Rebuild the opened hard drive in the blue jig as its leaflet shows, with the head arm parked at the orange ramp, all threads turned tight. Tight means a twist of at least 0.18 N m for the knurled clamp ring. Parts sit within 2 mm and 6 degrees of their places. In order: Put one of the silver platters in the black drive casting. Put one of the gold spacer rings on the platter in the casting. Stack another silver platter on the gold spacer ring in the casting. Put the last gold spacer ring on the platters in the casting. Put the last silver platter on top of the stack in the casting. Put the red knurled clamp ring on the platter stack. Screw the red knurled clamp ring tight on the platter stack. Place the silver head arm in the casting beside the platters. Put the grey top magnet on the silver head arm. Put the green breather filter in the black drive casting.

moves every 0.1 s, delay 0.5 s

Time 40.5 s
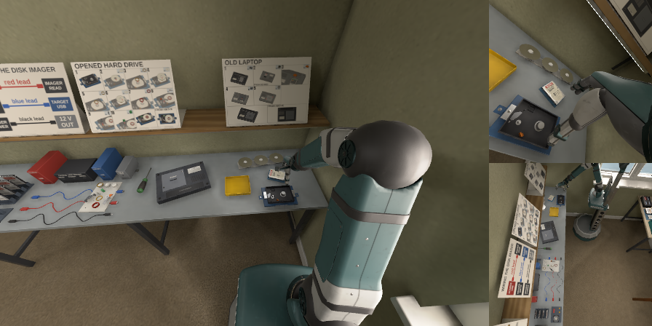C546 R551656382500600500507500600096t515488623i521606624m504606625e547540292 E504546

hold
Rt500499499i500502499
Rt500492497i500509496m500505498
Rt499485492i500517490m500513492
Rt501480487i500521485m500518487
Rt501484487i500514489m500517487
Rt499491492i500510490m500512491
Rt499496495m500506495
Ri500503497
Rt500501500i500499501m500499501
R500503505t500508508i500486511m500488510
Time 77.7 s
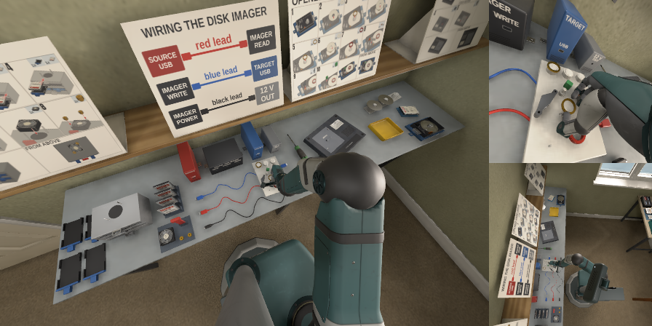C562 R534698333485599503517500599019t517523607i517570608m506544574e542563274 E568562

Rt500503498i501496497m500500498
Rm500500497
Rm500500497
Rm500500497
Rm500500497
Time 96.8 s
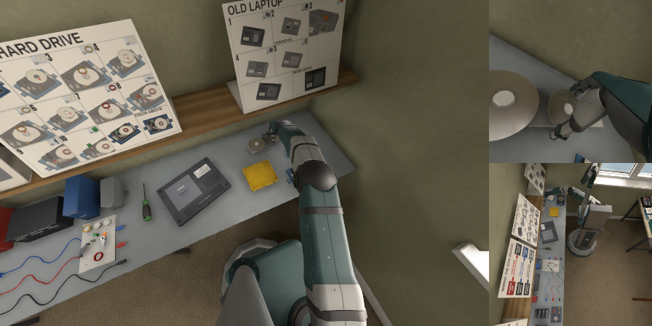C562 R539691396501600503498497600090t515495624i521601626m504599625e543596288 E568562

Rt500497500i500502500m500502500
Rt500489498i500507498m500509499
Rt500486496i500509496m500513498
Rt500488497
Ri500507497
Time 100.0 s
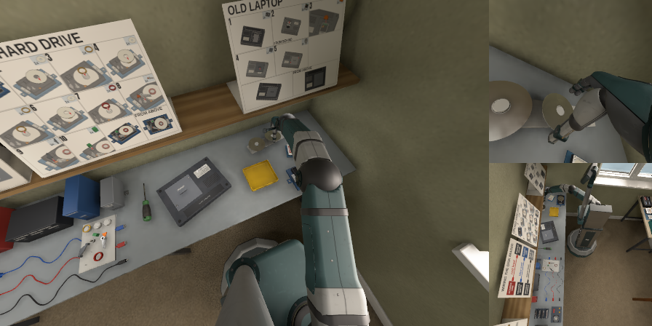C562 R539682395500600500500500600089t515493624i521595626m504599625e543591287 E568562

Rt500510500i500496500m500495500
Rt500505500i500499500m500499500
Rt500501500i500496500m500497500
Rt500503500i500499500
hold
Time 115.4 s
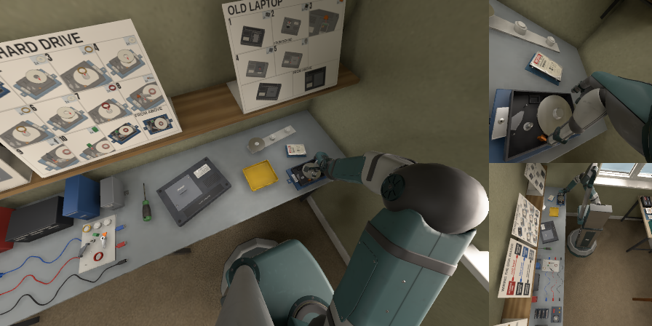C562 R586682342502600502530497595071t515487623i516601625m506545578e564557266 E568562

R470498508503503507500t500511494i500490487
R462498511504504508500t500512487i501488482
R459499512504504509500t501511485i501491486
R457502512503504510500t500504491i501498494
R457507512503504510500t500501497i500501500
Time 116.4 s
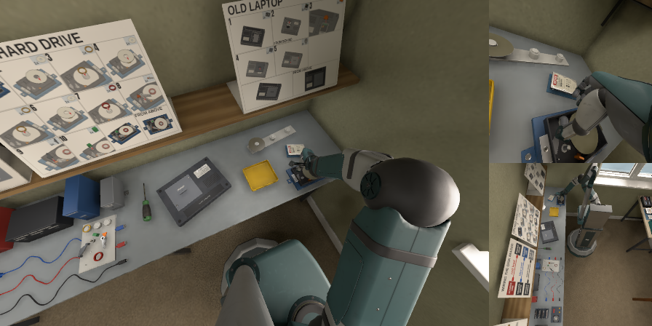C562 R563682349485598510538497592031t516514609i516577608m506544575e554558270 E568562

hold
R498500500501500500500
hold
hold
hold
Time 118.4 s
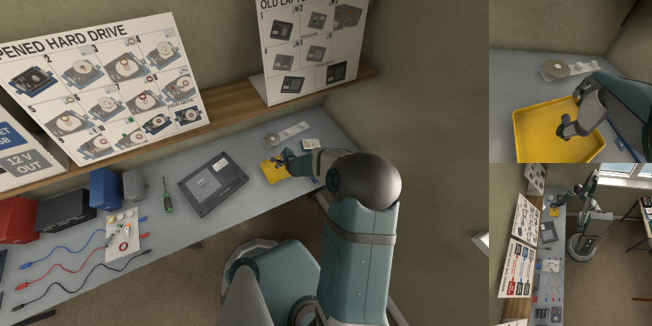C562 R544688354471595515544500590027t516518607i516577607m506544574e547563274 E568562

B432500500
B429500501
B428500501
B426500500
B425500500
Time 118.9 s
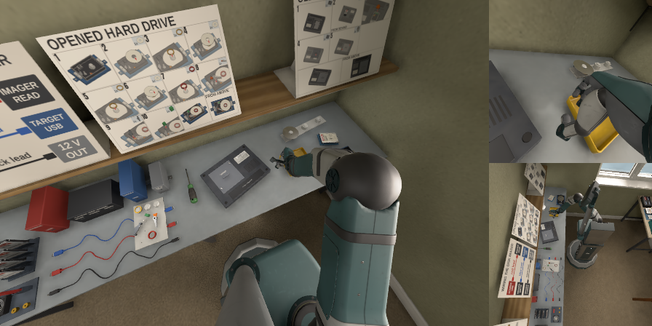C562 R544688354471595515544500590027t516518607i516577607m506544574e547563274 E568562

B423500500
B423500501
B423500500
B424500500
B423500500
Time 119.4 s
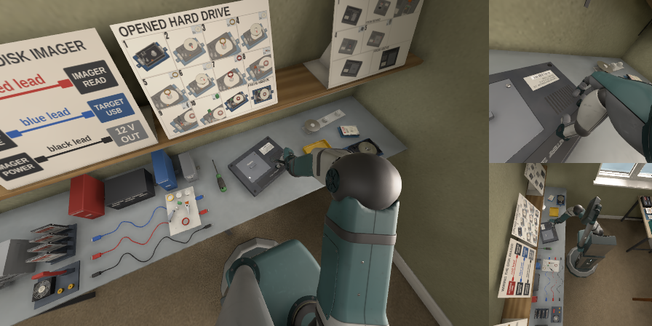C562 R544688354471595515544500590027t516518607i516577607m506544574e547563274 E568562

B424500501
B425500501
B427500500
B430500500
B431500500
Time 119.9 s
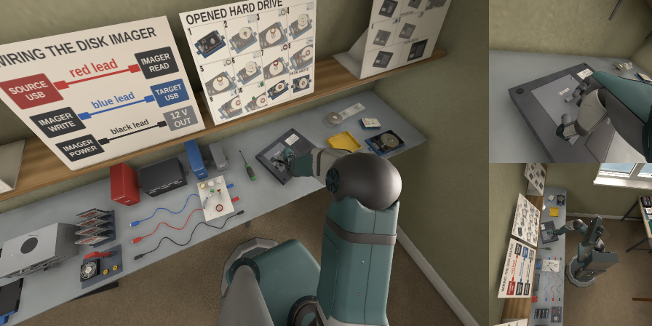C562 R544688354471595515544500590027t516518607i516577607m506544574e547563274 E568562

B434500501
B437500500
B440500500
B443500500
B447500501
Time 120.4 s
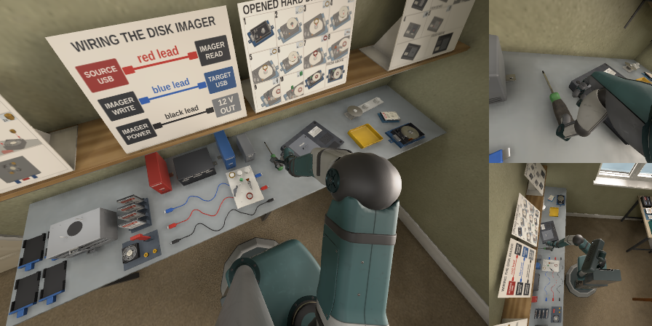C562 R544688354471595515544500590027t516518607i516577607m506544574e547563274 E568562

B451500501
B456500500
B460500500
B464500500
B469500500
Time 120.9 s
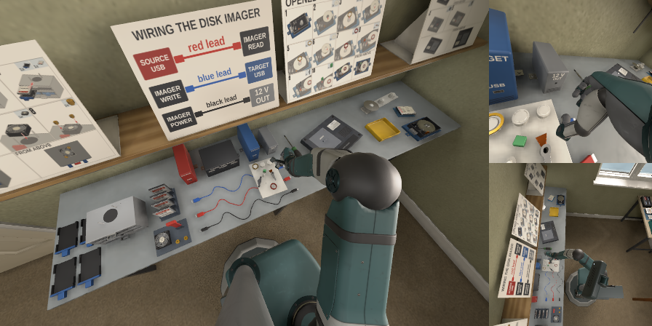C562 R544688354471595515544500590027t516518607i516577607m506544574e550563275 E568562

B474500500
B479500500
B484500500
B489500500
hold
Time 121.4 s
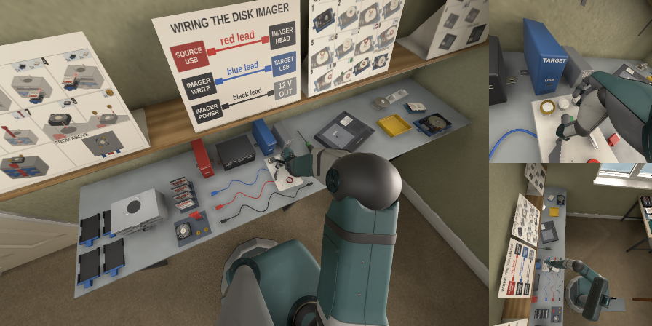C562 R544688354471595515544500590027t516518607i516577607m506544574e548563274 E568562

hold
hold
hold
hold
R500502504
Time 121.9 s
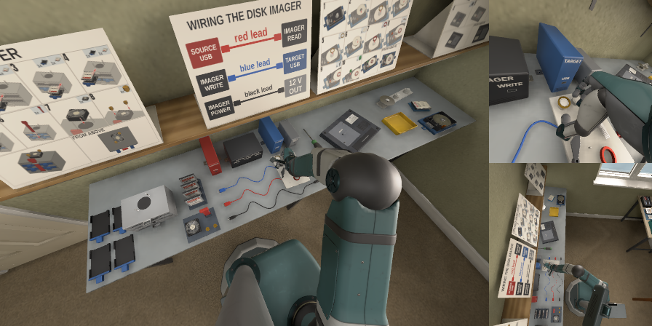C562 R544688354471595515544500590027t516518607i516577607m506544574e548563274 E568562

R501505508500501501500
R500509513501502502500
R500512515501503502500
R501513512501502502500
R501512507
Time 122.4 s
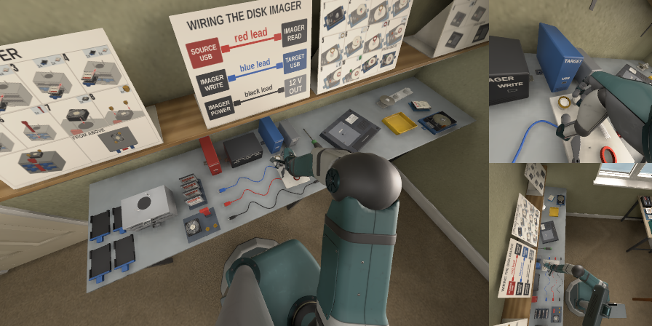C562 R544688355471595515544500590027t516518607i516577607m506544574e547564275 E568562

R501510502
R500506500
R500503499
R500501500
hold
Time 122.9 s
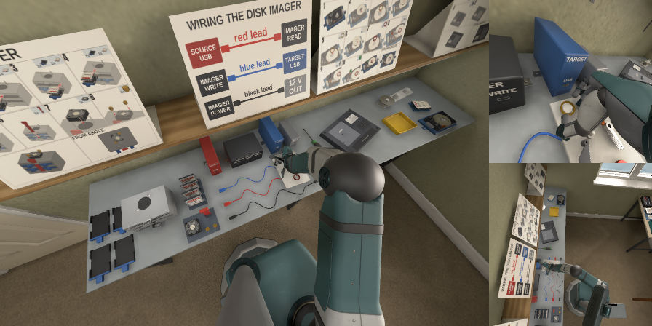C562 R544694360469594517547500588027t516518607i516577607m506544574e548571279 E568562

hold
hold
hold
hold
hold
R499499500
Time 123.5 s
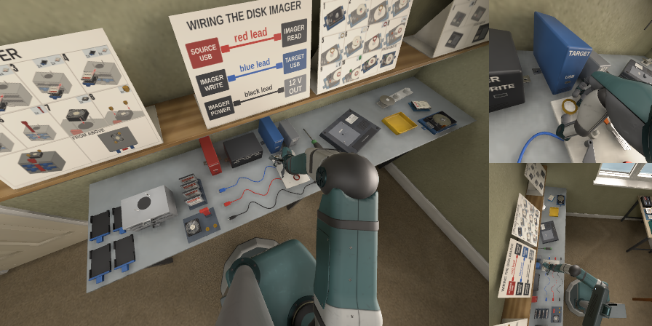C562 R544696361469593517547500588027t516518607i516577607m506544574e548572280 E568562

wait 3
Rt501505500i500495501
hold
Ri501495500
Ri501495500
Ri501495500
Rt500498500i501495500
Rt499496500i500495500
Ri500495500
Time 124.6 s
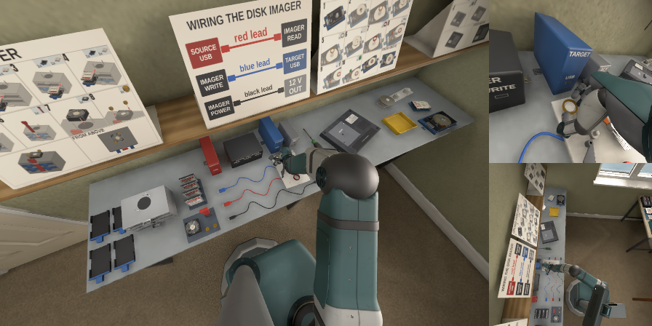C562 R544696361469593517547500588021t517522607i517572608m506544574e547572280 E568562

Rt500501500i500499500
Rt501504499i501498498m500500499
Rt501505499i501497498m500500497
Rt500504499i500496498
Rm500500497
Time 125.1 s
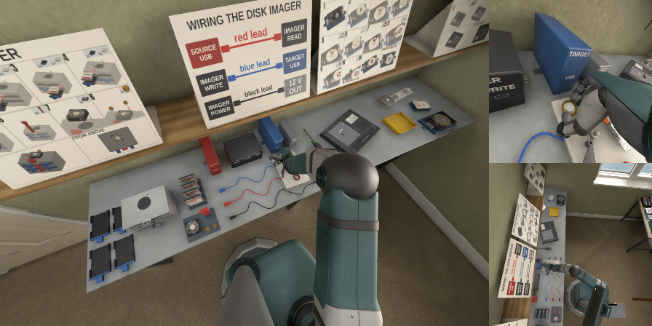C562 R544696361469593517547500588020t516520607i517565609m506544574e547572280 E568562

Rm500500497
Ri501495498m500500497
Rm500500497
hold
Rm500500497
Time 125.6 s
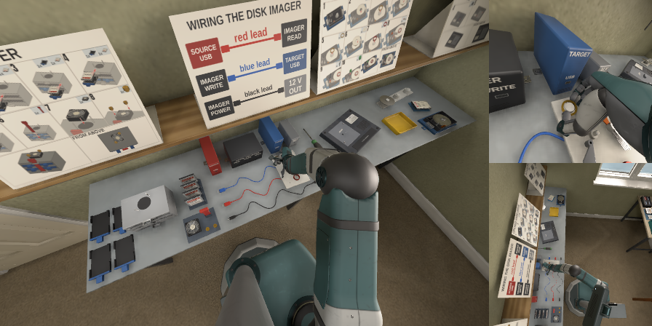C562 R544696361469593517547500588017t517523607i517566608m506544571e547572280 E568562

hold
R501499500
R501495500
R502489499500501500500
R504484497
R513482493500503500500
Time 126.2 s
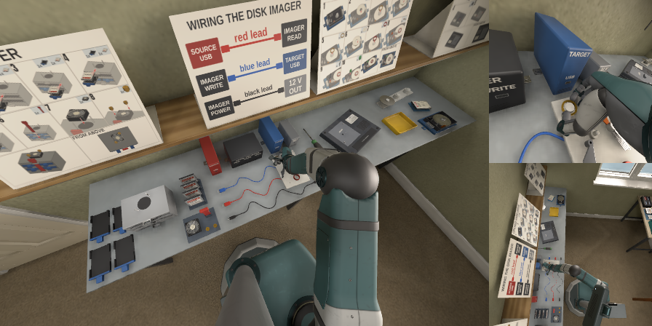C562 R544696361469593517547500588017t517523607i517566608m506544566e547572280 E568562

R526484487500505500500
R536487482500507500500
R542490479500508500500
R545493477500509500500
R547496476500510500500
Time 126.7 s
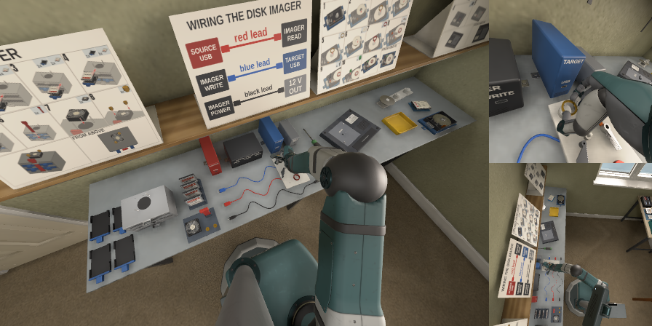C562 R547690359469593518549500587017t517523607i517566608m506544565e549567277 E568562

R546499477499510500500
R546502477499510500500
R540503480500508500500
R529503486500506499500
R518502491
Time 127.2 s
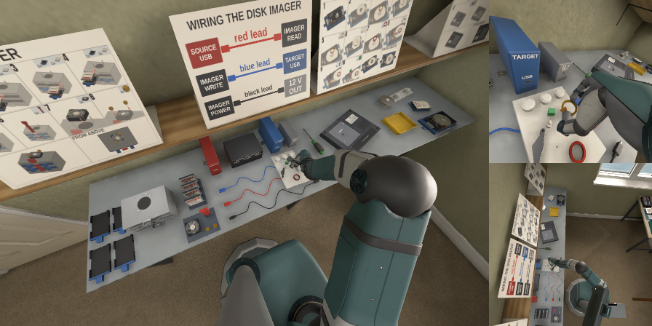C562 R568685349472593523562500579017t517523607i517566608m506544565e558560270 E568562

R509501496500502500500
R503500498500501500500
hold
hold
B501500500
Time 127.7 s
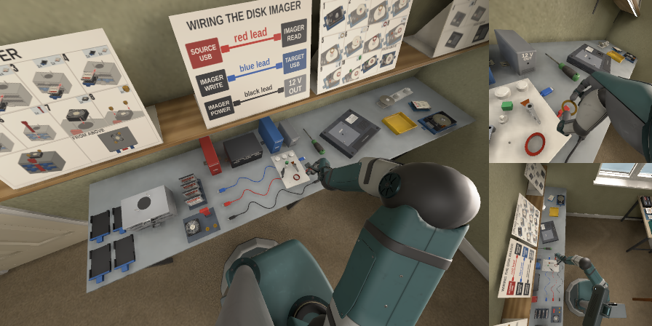C562 R585686340475593525571500570017t517523607i517566608m506544565e566559267 E568562

B504500500
B509500500
R501500501 B515500500
B521500500
B526500500
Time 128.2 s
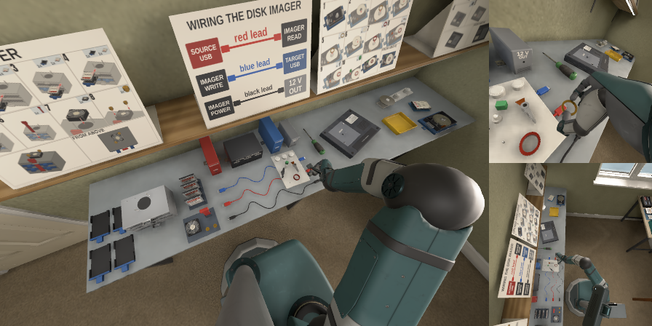C562 R586686340475593526572500570017t517523607i517566608m506544565e567559267 E568562

B530500500
B534500500
B539500500
B544500500
B549500500
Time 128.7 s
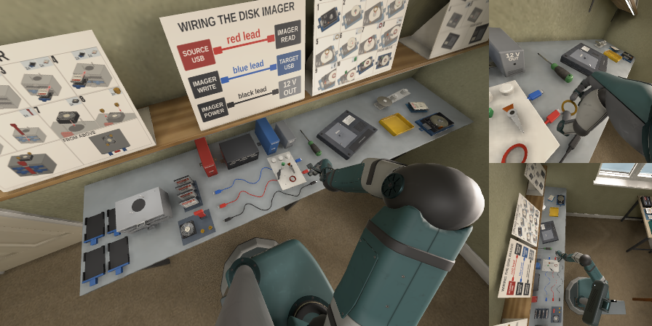C562 R586686340475593526572500570017t517523607i517566608m506544565e567559267 E568562

B552500500
B556500500
B559500500
B563500500
B566500500
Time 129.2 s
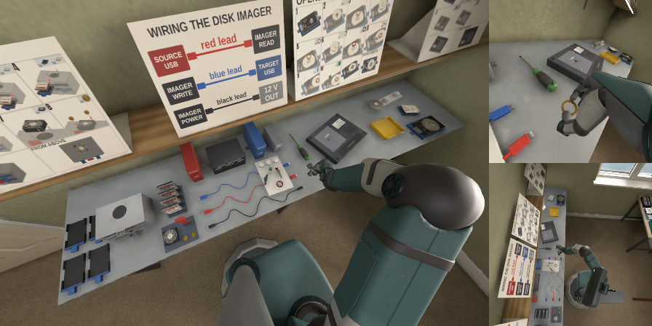C562 R586686340475593526572500570017t517523607i517566608m506544565e567559267 E568562

B568500500
B571500500
B572500500
B574500500
B575500500
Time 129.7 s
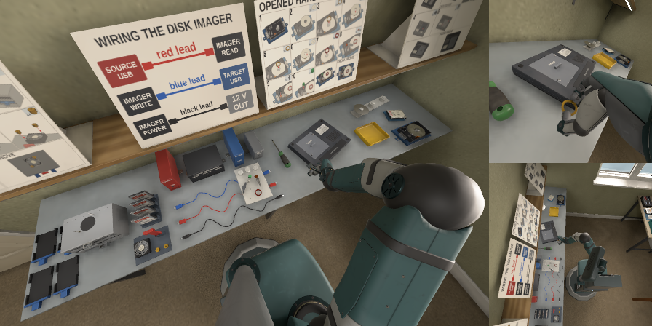C562 R586686340475593526572500570017t517523607i517566608m506544565e567559267 E568562

B576500500
B577500500
B577500500
B577500500
B576500500
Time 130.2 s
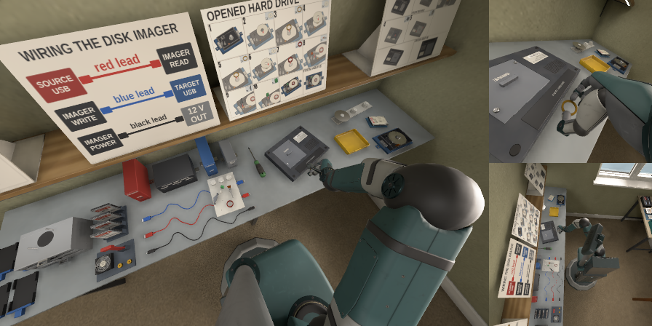C562 R586686340475593526572500570017t517523607i517566608m506544565e563559266 E568562

B576500500
B575500500
B574500500
B571500500
B568500500
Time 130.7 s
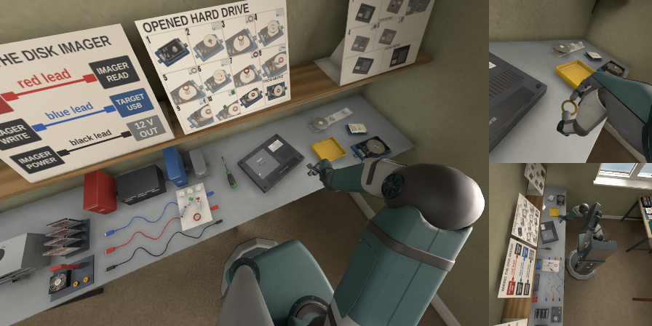C562 R586686340475593526572500570017t517523607i517566608m506544565e563559266 E568562

B566500500
B564500500
B561500500
B557500500
B553500500
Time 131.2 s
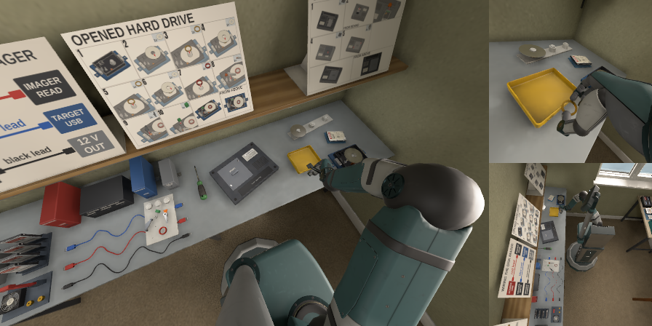C562 R586686340475593526572500570017t517523607i517566608m506544565e567559267 E568562

B549500500
B545500500
B541500500
B536500500
B531500500
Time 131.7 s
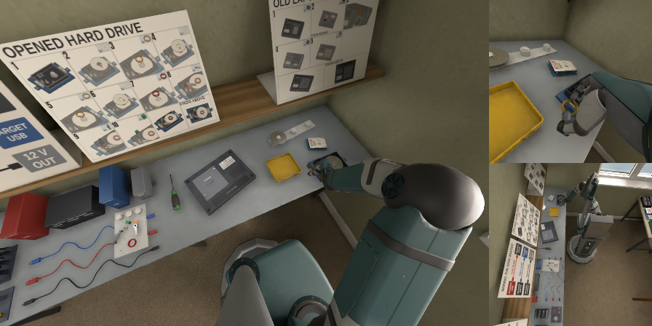C562 R586686340475593526572500570017t517523607i517566608m506544565e567559267 E568562

B526500500
B522500500
B517500500
B511500500
B505500500
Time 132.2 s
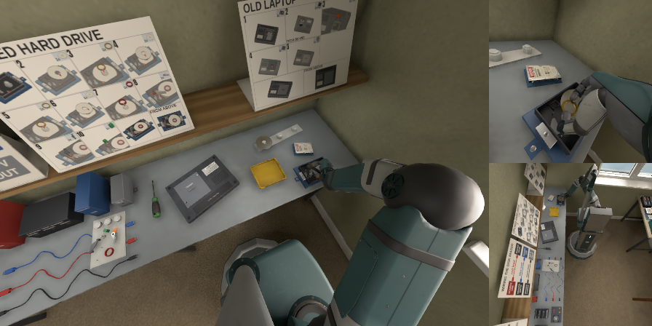C562 R586686340475593526572500570017t517523607i517566608m506544565e567559267 E568562

hold
hold
hold
R501502500
R502505500500501501500
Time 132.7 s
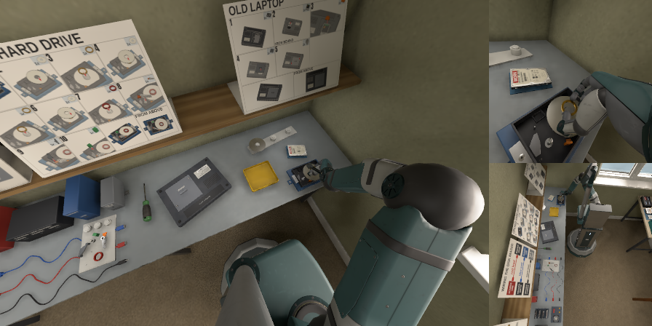C562 R586686340475593526572500570017t517523607i517566608m506544565e567559267 E568562

R504510501499502501500
R505513501
R504512500499501501500
R502510500
R501508500
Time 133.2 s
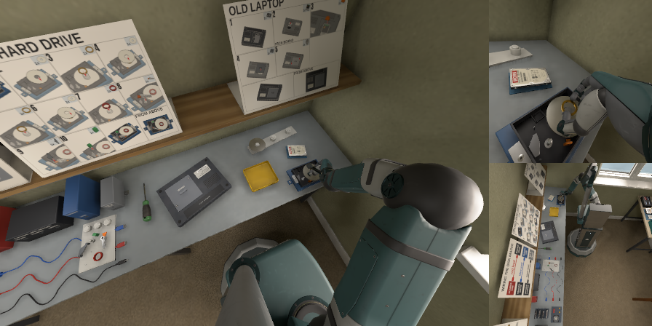C562 R586687340475593526572500569017t517523607i517566608m506544565e567560268 E568562

R501505500
hold
hold
hold
hold
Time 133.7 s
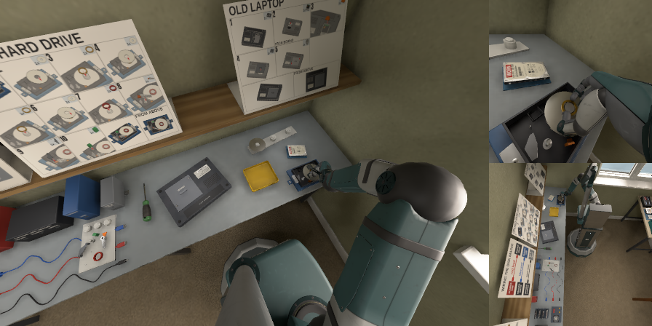C562 R588693341474593525573502568017t517524607i517566608m506544565e569565271 E568562

hold
R501500499
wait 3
Rt499502499i501496499
Rt499501500i500499500
Rt500499500i500501500
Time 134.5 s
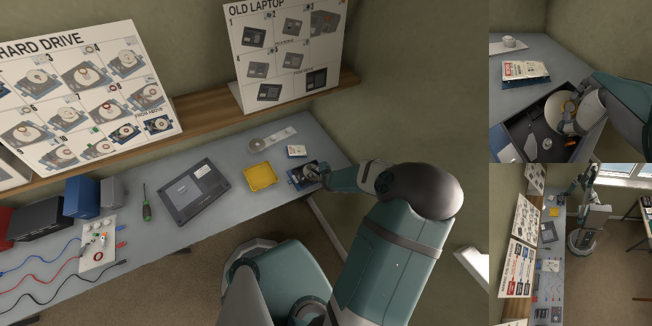C562 R588693340474593525573502568017t517524607i517566608m506544565e569565271 E568562

Rt500496500i500503500
Rt499494500i499506499
Rt499493500i499510499m500500504
Rt499496499i499508499m500500506
Rm500500506
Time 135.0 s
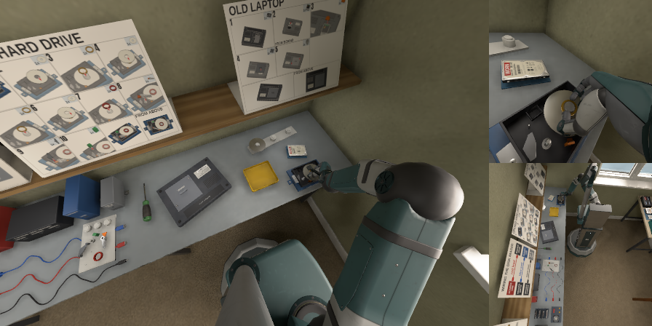C562 R588693340474593525573502568016t517524607i518567609m506544565e569565271 E568562

Rm500500505
hold
Rm500500502
hold
hold
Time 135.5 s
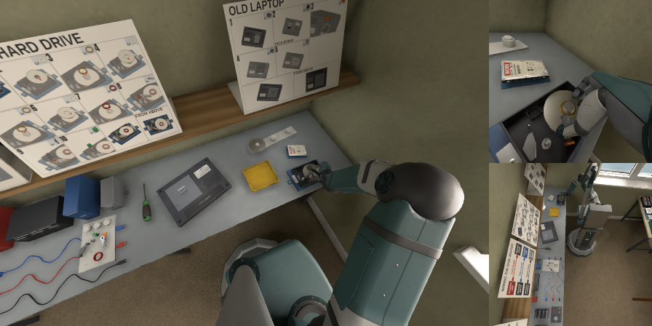C562 R588693340474593525573502568029t516517607i516577607m506544571e569565271 E568562

R500497500
R500494500
R500489499
R500485499
R500484500
R500488500
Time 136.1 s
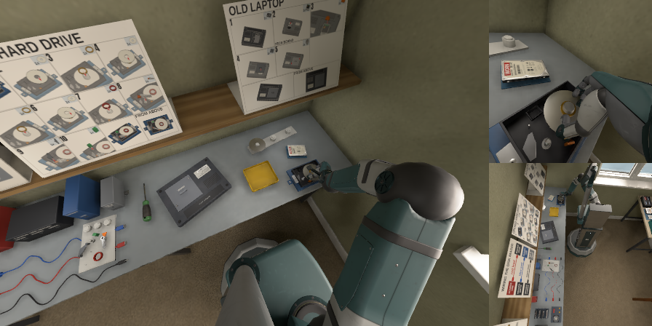C562 R588693340474593525573502568029t516517607i516578607m506544574e569565270 E568562

R500493500
hold
hold
hold
Rt500499501i499502501m500500501
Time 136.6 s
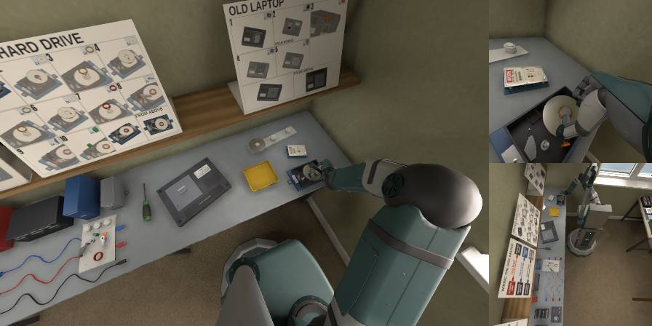C562 R588686340474593525573502568029t516517607i516578607m506544574e568560267 E568562

Rt501490509i499512505m499504513
Rt502475513i501533506m498524534
R500500500t500461506i503542500m498565537
Rt498459492i506536494m499578519
Rt496473488i505520493m500556500
Rt499487490m500525493
Rt500495495m500510495
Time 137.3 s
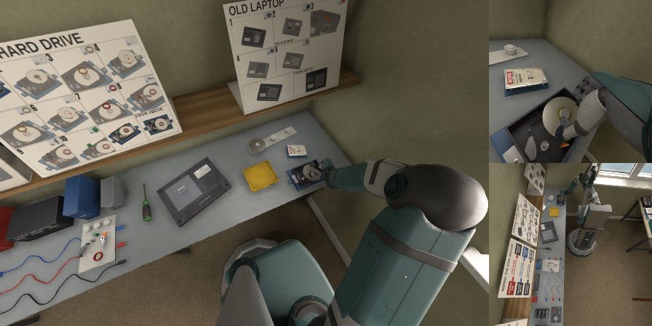C562 R588686340474593525573502568051t517505616i515593614m505549591e568559267 E568562

Rt501498497
R496499502500499500500t500507507i500488510m500490509
R490497506500496499500t500512510m500489510
R479494513499491497500i500487510m500488510
R469492519498487495500t500509505m500494504
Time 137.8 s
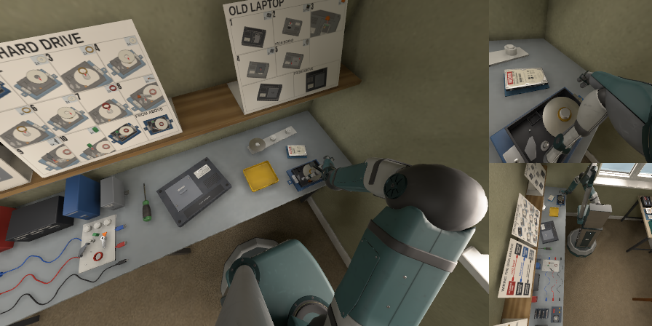C562 R588686340474593525573502568096t515464607i521630607m504627610e568559267 E568562

R461491523498484495500i500493504m500493504
R458492524498483494500t500504502i500495503
R456494524498483494500t500504502m500496502
R455497525498483494500i500497502
R455499526498483494500t500504500i500492502m500496501
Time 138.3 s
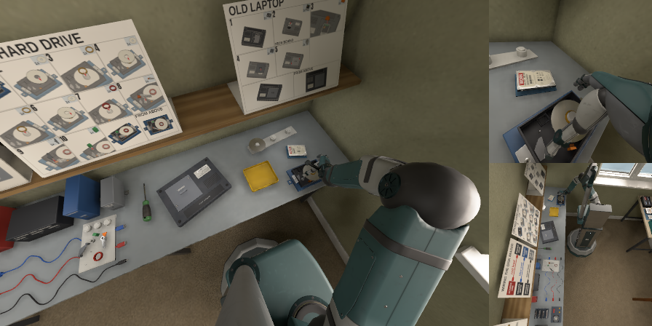C562 R578683346476595519563500578096t515477617i521615619m504616621e563559268 E568562

R454500525499483494500t500499500i500499500m500499500
R454500525499483494500t500500501i500502499m500501500
R453500525499483494500
R453500526499483494500
R452502526500483493500
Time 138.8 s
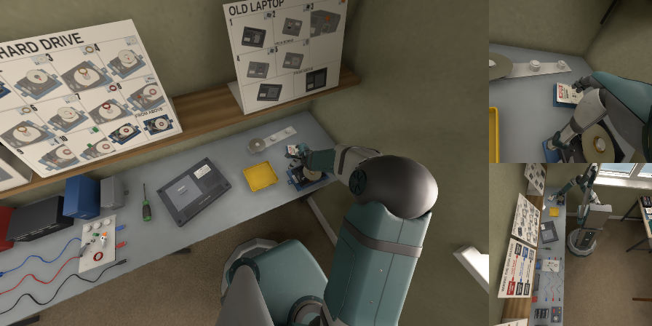C562 R558682358482598510538498592096t515483620i521608623m504610623e553561272 E568562

R452504526500483493500
R452506526500484494500
R458506522501486495500
R468505516501490496500
R480502509501494498500
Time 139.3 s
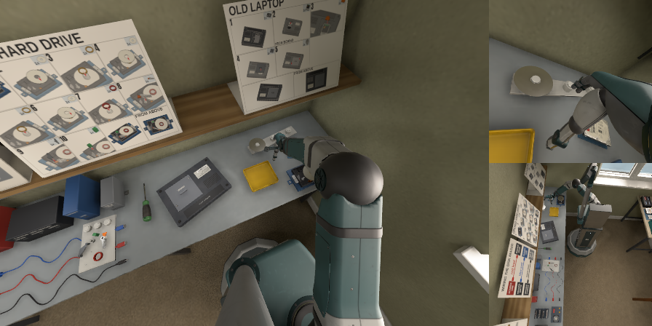C562 R532682372494600503504497600096t515483621i521610622m504611623e542568278 E568562

R491500504
hold
R500500500500500500500
hold
hold
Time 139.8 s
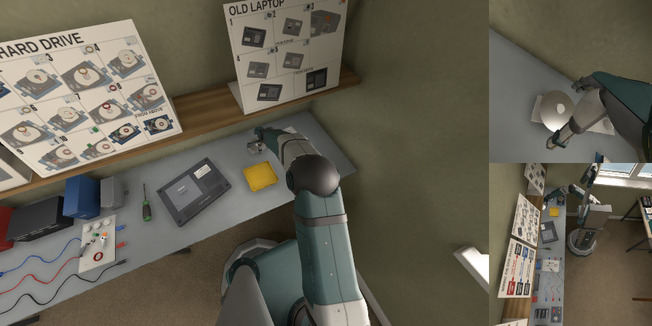C562 R516685381501600502485498599096t515483621i521610622m504611623e533579282 E568562

R500504499
R501508499
R501513499
R501515500
R500513499
R500507499
R500503499
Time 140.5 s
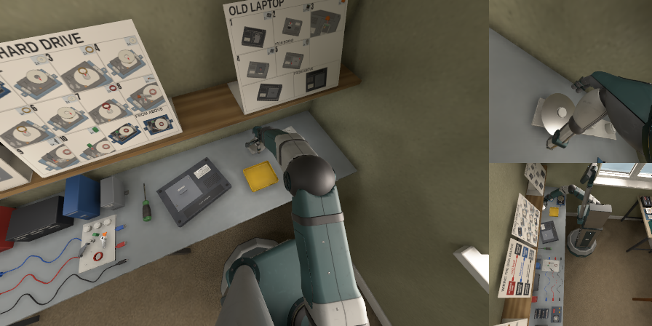C562 R516687381501600503485498599096t515483621i521610622m504611623e533580283 E568562

hold
hold
hold
R500499500
hold
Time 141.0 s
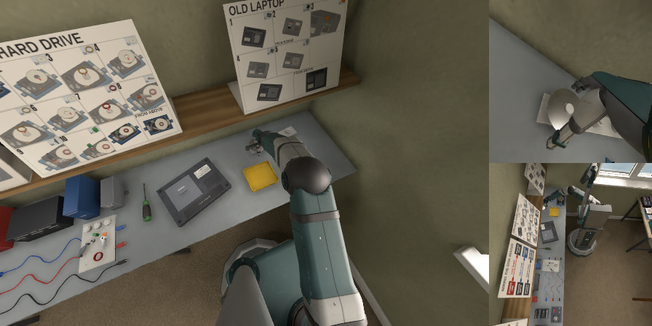C562 R516692381501600503485498599096t515483621i521610622m504611623e533584284 E568562

R500498500
hold
R501499500
hold
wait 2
Rt500506502i500495502m500494502
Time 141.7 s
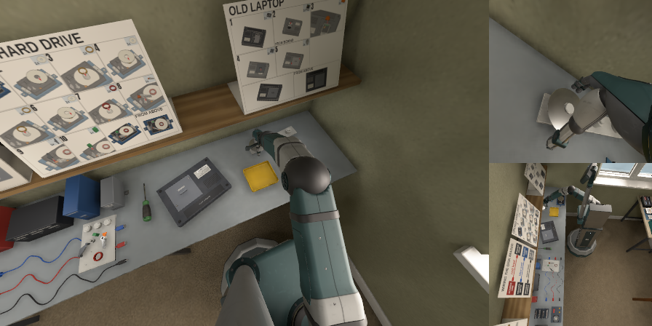C562 R516691381501600503485497599096t515483621i521610622m504611623e533583284 E568562

hold
Rt500505502i500496502
Ri500498501m500496500
Rt500501501i500498501m500494500
Rt500501501i500503499m500494500
Rt500502501i500503499m500494501
Rt500503501m500494500
